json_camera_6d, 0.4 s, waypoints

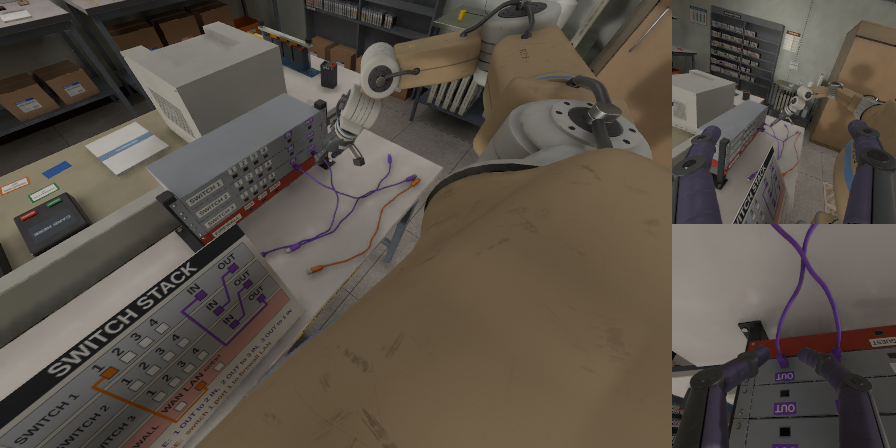R -22 -195 698, -31 17 93, -80 48 -36, 28, tips 0 -22 146, 0 22 146. L -346 62 64, 48 -69 55, 85 20 -49, 126, tips 0 75 146, 0 -74 147. Base. Head -50 56. Camera 1413, 0 -56 -83
{"right": {"position": [-0.022, -0.195, 0.698], "rotation": [0.511, 0.860, 0.015, -0.801, 0.482, -0.356], "gripper": 0.028, "thumb": [0.000, -0.022, 0.146], "index": [0.000, 0.022, 0.146]}, "left": {"position": [-0.346, 0.062, 0.064], "rotation": [-0.228, -0.699, -0.677, 0.849, 0.197, -0.490], "gripper": 0.126, "thumb": [0.000, 0.075, 0.146], "index": [0.000, -0.074, 0.147]}, "base": [0.000, 0.000, 0.000], "head": [-0.873, 0.976]}

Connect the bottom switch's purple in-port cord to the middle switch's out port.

{"right": {"position": [0.122, -0.227, 0.765], "rotation": [0.189, 0.980, -0.067, -0.975, 0.179, -0.132], "gripper": 0.028, "thumb": [0.000, -0.022, 0.146], "index": [0.000, 0.022, 0.146]}, "left": {"position": [-0.346, 0.061, 0.064], "rotation": [-0.228, -0.699, -0.678, 0.850, 0.197, -0.489], "gripper": 0.126, "thumb": [0.000, 0.075, 0.146], "index": [0.000, -0.074, 0.147]}, "base": [0.000, 0.000, 0.000], "head": [-0.873, 0.976]}
